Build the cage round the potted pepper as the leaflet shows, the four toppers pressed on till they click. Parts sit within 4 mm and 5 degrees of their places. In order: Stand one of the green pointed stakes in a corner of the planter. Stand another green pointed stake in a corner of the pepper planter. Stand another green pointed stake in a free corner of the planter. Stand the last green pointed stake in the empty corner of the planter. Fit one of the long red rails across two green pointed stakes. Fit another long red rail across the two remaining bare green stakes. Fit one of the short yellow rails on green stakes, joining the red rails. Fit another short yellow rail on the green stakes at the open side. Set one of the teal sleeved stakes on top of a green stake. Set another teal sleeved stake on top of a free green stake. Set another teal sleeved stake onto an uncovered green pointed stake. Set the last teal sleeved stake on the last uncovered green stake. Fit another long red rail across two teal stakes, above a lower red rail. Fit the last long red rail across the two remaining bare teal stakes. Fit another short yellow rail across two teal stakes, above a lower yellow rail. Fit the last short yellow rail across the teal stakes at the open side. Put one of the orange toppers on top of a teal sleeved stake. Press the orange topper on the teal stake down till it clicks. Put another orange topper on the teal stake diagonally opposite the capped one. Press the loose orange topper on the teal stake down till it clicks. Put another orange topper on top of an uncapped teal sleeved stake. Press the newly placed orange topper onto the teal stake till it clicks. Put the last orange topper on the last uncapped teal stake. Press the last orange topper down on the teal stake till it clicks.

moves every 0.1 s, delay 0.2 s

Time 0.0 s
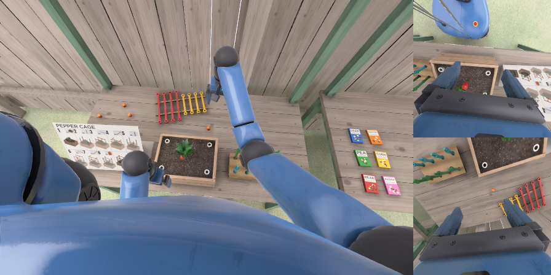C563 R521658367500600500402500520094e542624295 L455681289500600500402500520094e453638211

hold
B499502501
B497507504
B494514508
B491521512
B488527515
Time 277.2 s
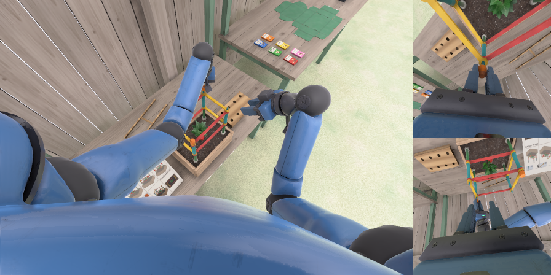C563 R540631343451575545432500427032e563645262 L502667397499598520400500497020e475627312

L500508500
hold
hold
L500500499500500500514
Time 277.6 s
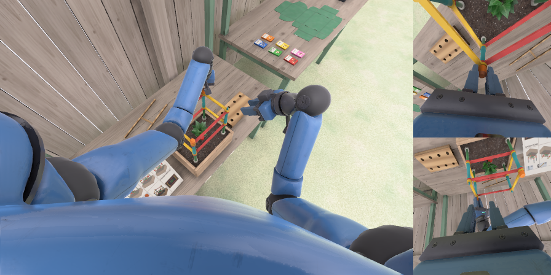C563 R540631343451575545432500427032e563645262 L502671397499598519400500497020e475627312

hold
hold
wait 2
L500500500
L500499500
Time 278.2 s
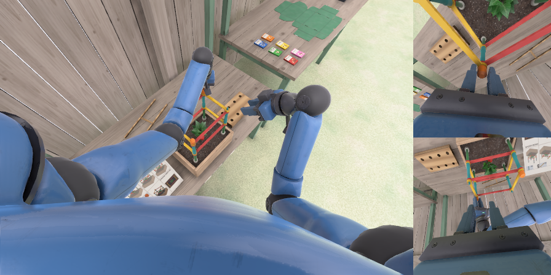C563 R540631343451575545432500427032e563645262 L502671397499598519400500497033e475627312

L500492501
L500484503
L499484506
L499489507
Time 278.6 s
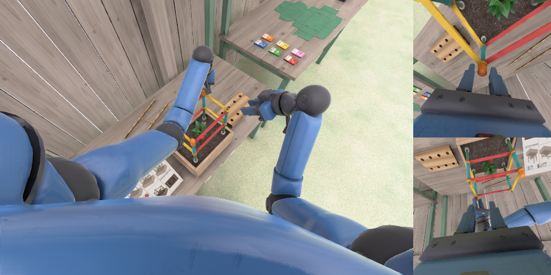C563 R540631343451575545432500427032e563645262 L502669397499598519400500497034e475627312

L500495506
L500498502
hold
L500500499500500500466
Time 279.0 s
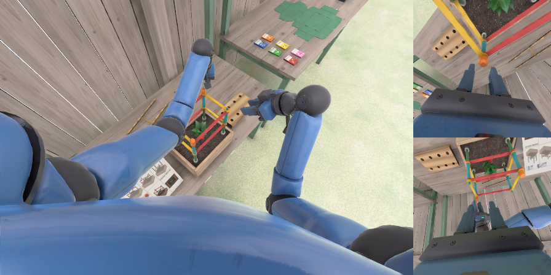C563 R540631343451575545432500427032e563645262 L502665400499598519400500497034e475624315

L500500500
hold
hold
hold
hold
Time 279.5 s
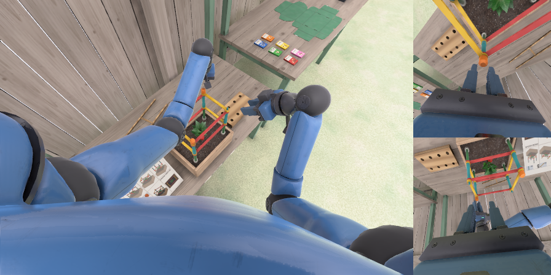C563 R540631343451575545432500427032e563645262 L502665400499598519400500497017e475624315

hold
L500502499
L500506499
L500509500
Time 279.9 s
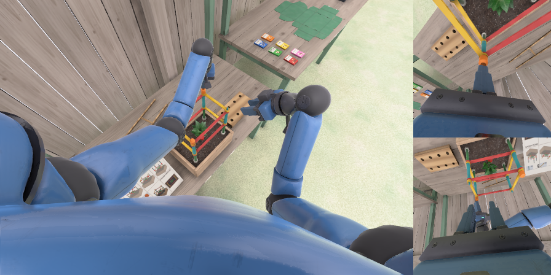C563 R540631343451575545432500427032e563645262 L501665400499598519400500497000e475624315

L500511500
R500500501 L499514499
L499517500
L499518500
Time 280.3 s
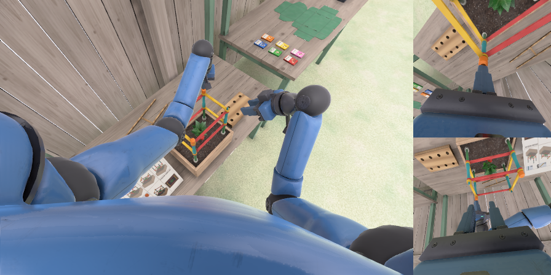C563 R540631344451574545432500427032e563645263 L502666401500598520400500497000e475624316

hold
hold
L499505500
L498491499
L496474499499498500500
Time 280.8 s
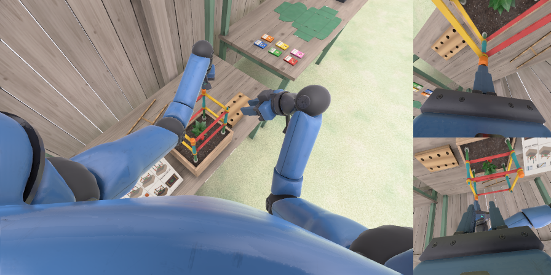C563 R540631344451574546432500427032e563645264 L502666401500598520400500497000e475624317

L491463495500496500510
L482471487501493500506
L473486480500490500507
L464502475500486500500
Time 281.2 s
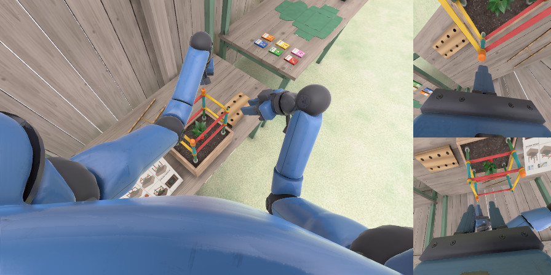C563 R540631343451575545432500427032e563645261 L500657398499598518400500494000e475624315

L459512474500484500500
L456518473499483500505
L456518473499483500506
L457517471500483501500
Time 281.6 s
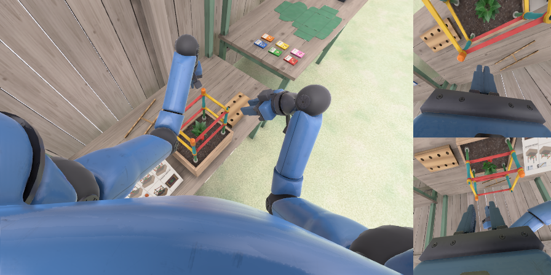C563 R540631343451574545432500427032e563645263 L485656389496598518403500475004e468632308

L458517471500483501500
L458517471500483500500
L457517471500484500504
L457517471499484500500
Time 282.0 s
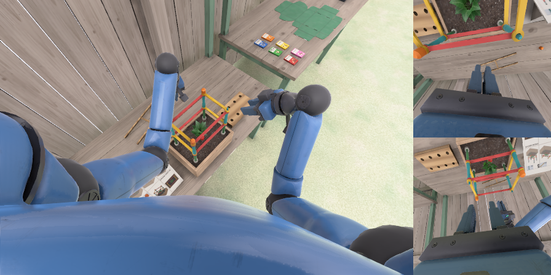C563 R540631343451575545432500427032e563645262 L466664376491598516413500450010e460640295

L457517472499483500503
L458517472500483501500
L458517471500483501500
L458517471500483501500
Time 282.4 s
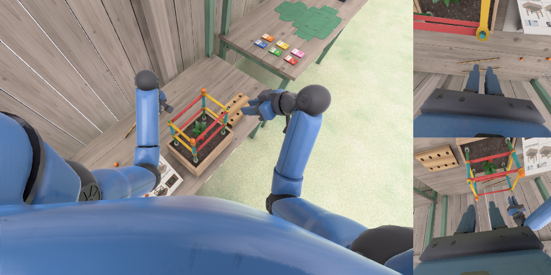C563 R540631343451575545432500427032e563645262 L446672364488598513429501430017e454646283

L458516471500483500504
L458516471500483500500
L458517472499484501500
L459516473499484501500
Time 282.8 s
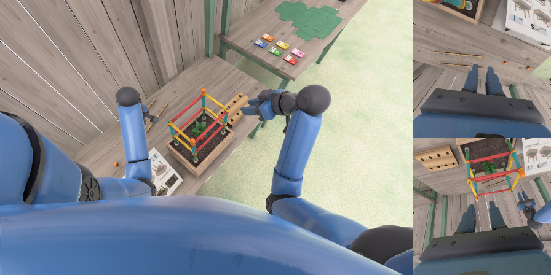C563 R540631343451575545432500427032e563645262 L427679351485598510449501414021e451648272

L463515475500485500504
L472512480500489500500
L481507487500493501500
L490503494500496501500
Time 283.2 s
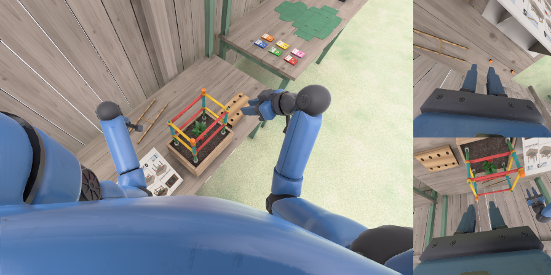C563 R540631343451575545432500427032e563645262 L409686339483598505472500404025e450649265

hold
hold
hold
hold
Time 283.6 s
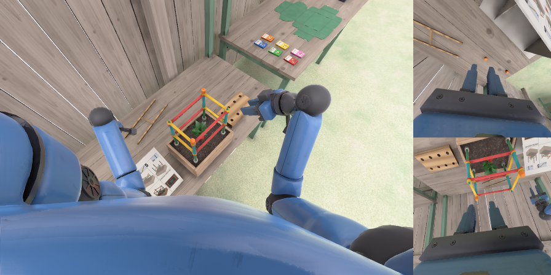C563 R540631343451575545432500427032e563645262 L404688336482598504479500402025e450649264

hold
R500502500 L500502499
R500508500e500507501 L500508499e500508500
R500515499e500516502 L500515500e500517500
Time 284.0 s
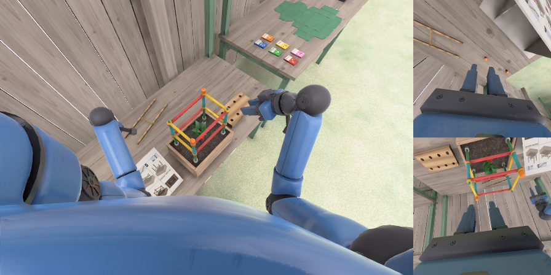C563 R540631343451575545432500427032e563645262 L404688336482598504479500402025e450649264

R500522500e500521500 L500522500e500521500
R500526501e500522497 L500526501e501521499
R500525500e500522497 L500525500e500521499
R500520499e500521500 L500521499e500521500
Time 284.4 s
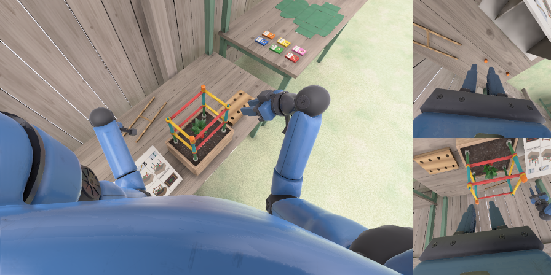C563 R540632343451575545432500427032e563644262 L404690336482598504479500402025e450648264

R500519499e500520501 L500519499e500521500
R500520500e500520501 L500519500e500521500
R500518500e500520503 L500518500e500520501
R500512500e501517506 L500512500e499519501
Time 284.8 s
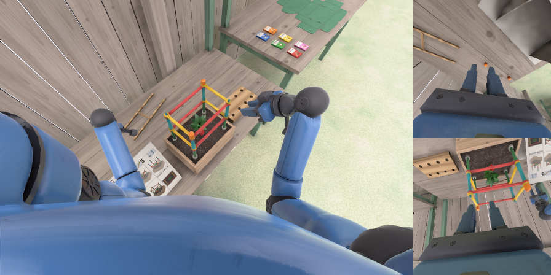C563 R540632343451575545432500427032e563644261 L404690336482598504479500402025e450648264

R500505500 L500505500
hold
hold
hold
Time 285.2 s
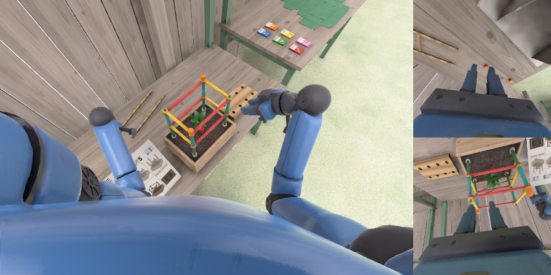C563 R540630343451575545432500427032e563645262 L404688336482598504479500402025e450649264

hold
L490504493500496500500
L479509486500491500504
L468513479500486500500
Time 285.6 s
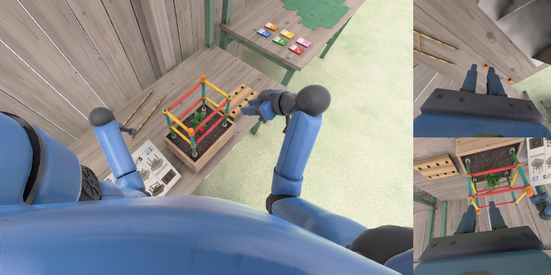C563 R540631343451575545432500427032e563645262 L403689335482598504479500402025e450649264

L461515473500483500506
L458516471500482501500
L458516470499482501503
L458516471499482501500
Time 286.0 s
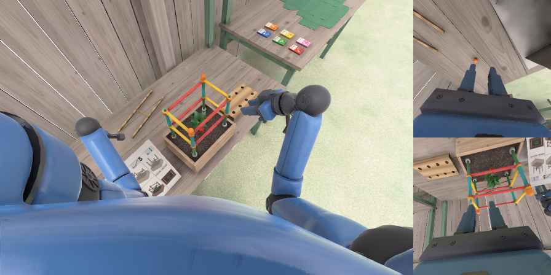C563 R540631343451575545432500427032e563645262 L389695325482598500502500400031e448649263

L457516472500482501503
L458516471500482501500
L458516471500482501503
L457516471500482500500
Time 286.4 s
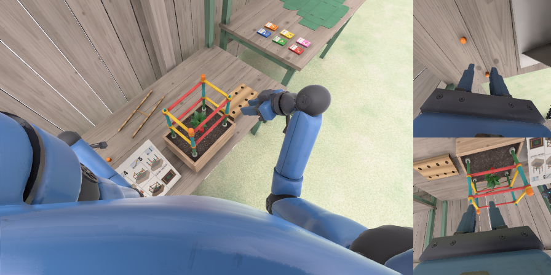C563 R540631343451575545432500427032e563645262 L370702313482598494529500404036e443649265

L457517471500482500500
L460520473500483501500
L464526475500485501503
L473534481499489501500
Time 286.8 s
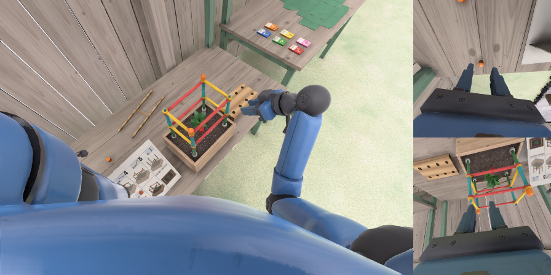C563 R540631343451575545432500427032e563645262 L351710300485598490554500416039e432646268

L483539488499492501500
L492533495
L497523500
L500511501
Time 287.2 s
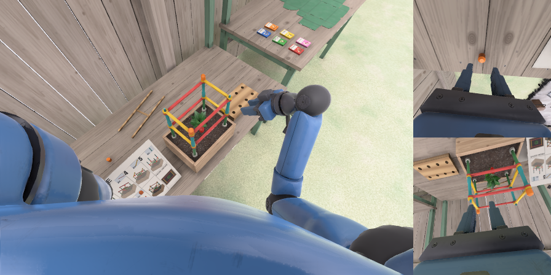C563 R540631343451575545432500427032e563645262 L341725293486598487567499425042e420642271

L501503500
hold
hold
L499509501501500500500
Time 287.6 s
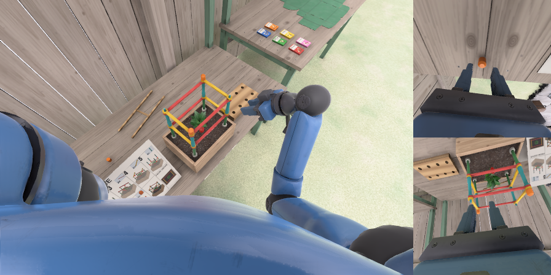C563 R540631343451575545432500427032e563645262 L341730293486598487566500425042e417640272

L498519501501500500460
L499520500500500500460
L500516500500500500460
L500509500
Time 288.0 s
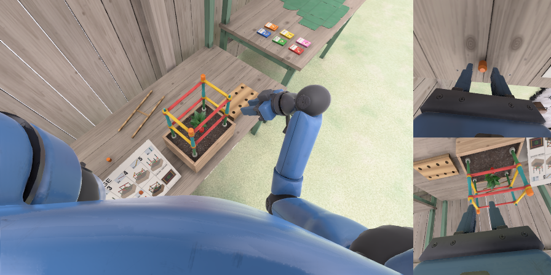C563 R540631343451575545432500427032e563645262 L340735293486598487566500425042e414638273

L500502500
L501500499500500500470
hold
hold
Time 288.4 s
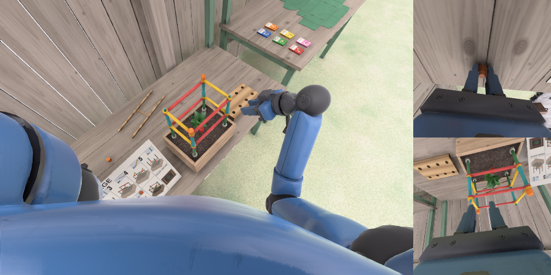C563 R540631343451575545432500427032e563645262 L340739293486598487566500425020e410636274

hold
R500498500 L500498500e499497500
R500492500e500492501 L500492500e499492500
R500484500e500484501 L500484500e500485500
R500477500e500479503 L500477500e502482499
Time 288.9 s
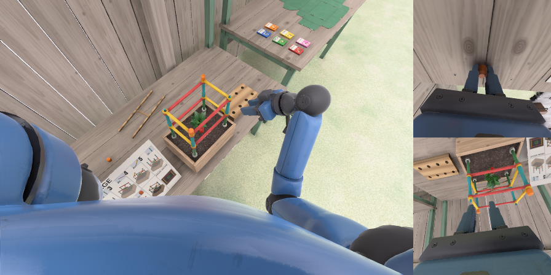C563 R540631343451575545432500427032e563646262 L341739293486598487566500425020e410636274

R500473499e501478505 L500473500e505483498
R500477499e500479503 L501476500e503483498
R500480500e500480501 L501480500e500480500
R500481500e500480500 L500481500e499479500
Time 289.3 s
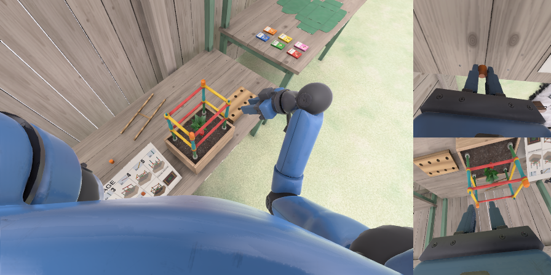C563 R540629343451575545432500427032e563646264 L340737293486598488566500425020e411638274

R500481500e500480500 L500481500e499479500
R500481500e500480499 L500481500e498479500
R501485500e500481496 L500485500e494476502
R501493500e500488496 L500492499e494483502
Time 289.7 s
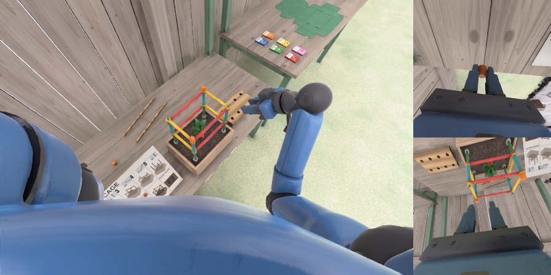C563 R540629343451575545432500427032e563646264 L341737293486598487566500425020e411638274

hold
hold
hold
R500499500
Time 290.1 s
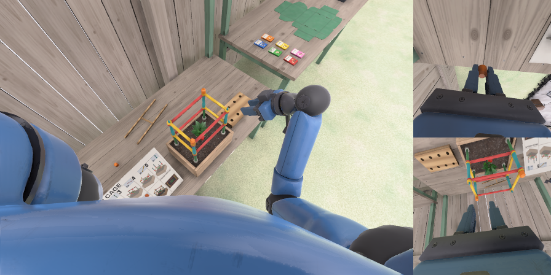C563 R541631343451575545432500427032e563645262 L340739293486598487566500425020e410636275

L500499500
L501490501
L503477502500501500500
L511467507500505500500
L520462514500509500500
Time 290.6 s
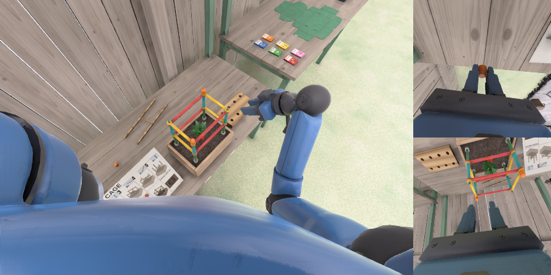C563 R541631343451575545432500427032e563645262 L340737293486598487566500425020e412637274

L529466521500513500500
L536474526500517499500
L539480529500518499500
L539482530500518499500
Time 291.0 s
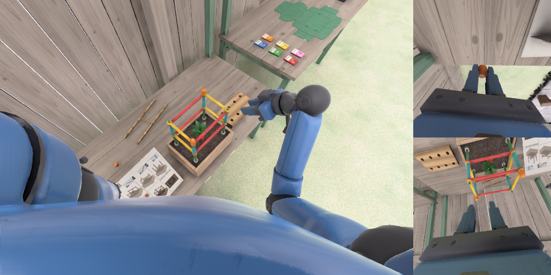C563 R540631343451575545432500427032e563645262 L348722299484598490556501417020e427644270

L540483530500519500500
L540483530500519500500
L540483529500519499500
L540483529500519499500
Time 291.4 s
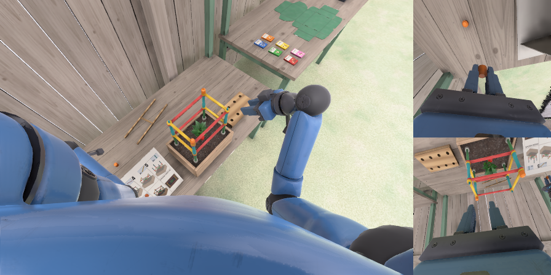C563 R541631343451575545432500427032e563645262 L366713311482598494531500405020e440648266

L540483530500518499500
L541483530500518499500
L540483530501519500500
L540483530501519500500
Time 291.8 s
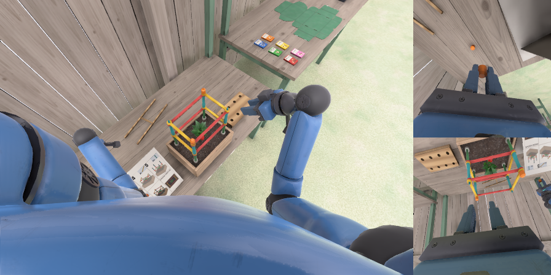C563 R540631343451575545432500427032e563645262 L383706324481598499504500400020e447649264

L540483529500518499500
L540483529500518499500
L540482530500519499500
L540482530500519499500
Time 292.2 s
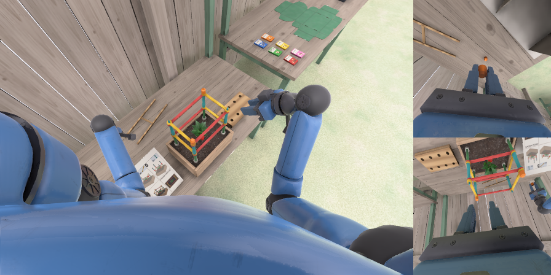C563 R541631343451575545432500427032e563645262 L401698337481598505476500403020e450649264

L540483530500518500500
L540483530500518500500
L540482529500518499500
L540482529500518499500
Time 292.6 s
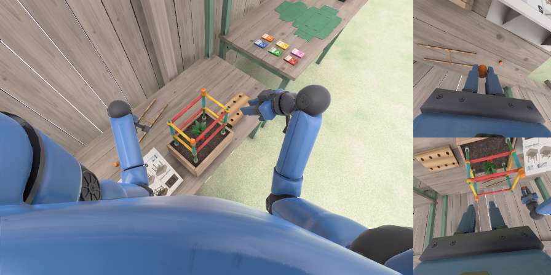C563 R541631343451575545432500427032e563645262 L419690350483598510450500414020e450649269

L540483527500518499500
L541483526500519500500
L542483523500519500500
L543482520500518499500
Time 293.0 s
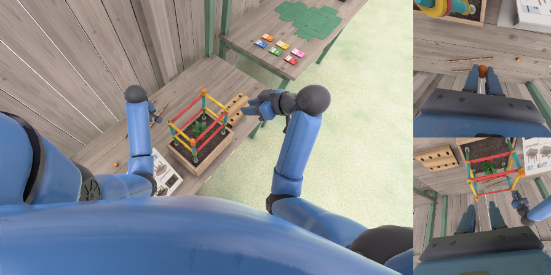C563 R541631343451575545432500427032e563645262 L437683363487598513428500431020e452647278

L543483517500518499500
L544483515501518500500
L545483512500518500500
L546483509500518499500
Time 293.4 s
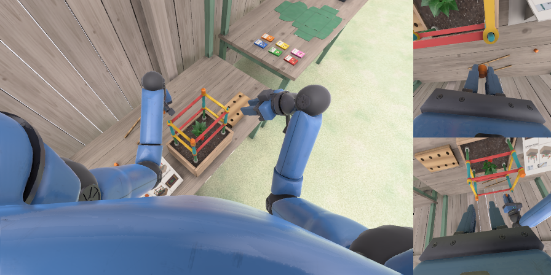C563 R541631343451575545432500427032e563645262 L456675372491598516411500454020e456644287

L547483506500518499500
L547484503500518500500
L547484501500518500500
L548484498500519499500
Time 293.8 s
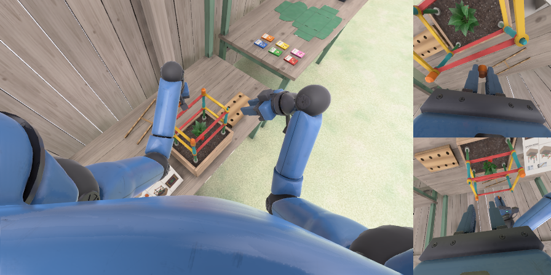C563 R541631343451575545432500427032e563645262 L477668376496598518402500481020e463641293

L549483496500519499500
L550484496500518500500
L550484495500518500500
L549484495500518499500
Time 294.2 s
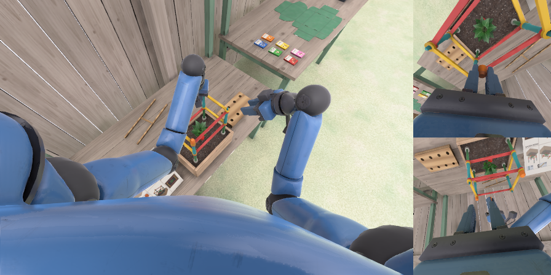C563 R541631343451575545432500427032e563645262 L498661375502598519400500509020e471638297

L545490495500517499500
L540498496500515500500
L531512497500511500500
L520524498500507499500
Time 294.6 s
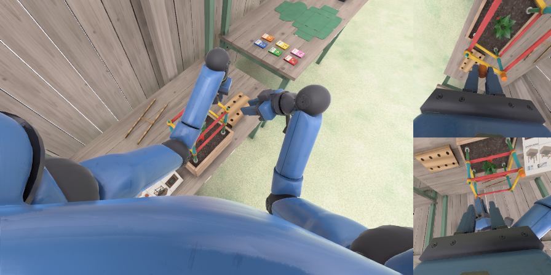C563 R540631343451575545432500427032e563645262 L520655373507598518407500536020e480633301

L510528498500504499500
L503523499
L499513500
L499505500
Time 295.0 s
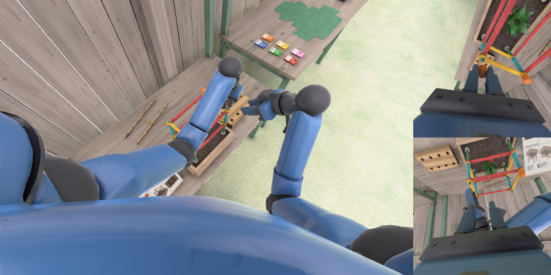C563 R540631343451575545432500427032e563645262 L530663372509598516412500547020e483633300

hold
hold
L500501499
L499504499
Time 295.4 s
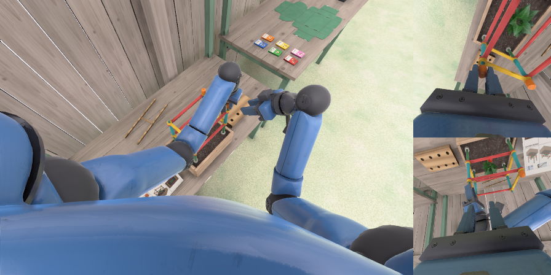C563 R541631343451575545432500427032e563645262 L530667372509598516412500547020e482634299

L499509499500500501500
L500512500
L500508500
hold
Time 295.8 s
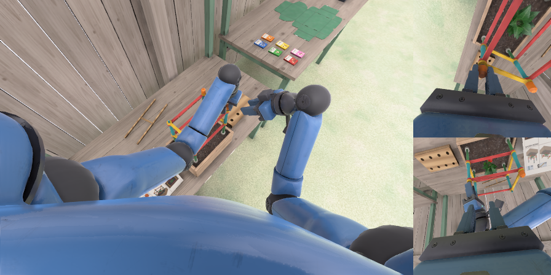C563 R541631343451575545432500427032e563645262 L530670372508598516412500547020e482634298

hold
L500499500500500500514
hold
hold
hold
